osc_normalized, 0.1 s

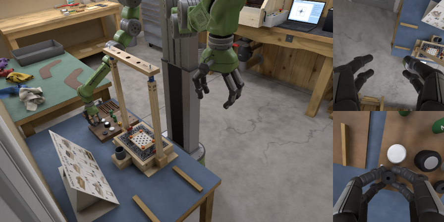R 484 -201 706, 0 0 -100, -25 97 0, 9, tips 19 -12 146, 18 13 145, -18 12 146, -18 -13 145. L 405 709 1294, 0 0 -100, 18 -98 0, 65, tips 18 41 146, 18 -41 146, -18 -41 146, -18 41 146. Base. Camera 857 1051 1663, -50 -63 -60, -76 65 -6

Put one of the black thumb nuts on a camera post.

[0.000, 0.000, 0.056, 0.000, 0.000, 0.000, 1.00, 0.001, -0.021, 0.014, 0.000, 0.026, 0.013, 0.000, 0.022, 0.015, 0.000, -0.027, 0.013, 0.000, 0.000, 0.000, 0.000, 0.000, 0.000, -0.04, 0.000, 0.000, 0.000, 0.000, 0.000, 0.000, 0.000, 0.000, 0.000, 0.000, 0.000, 0.000, 0.000, 0.000, 0.000]
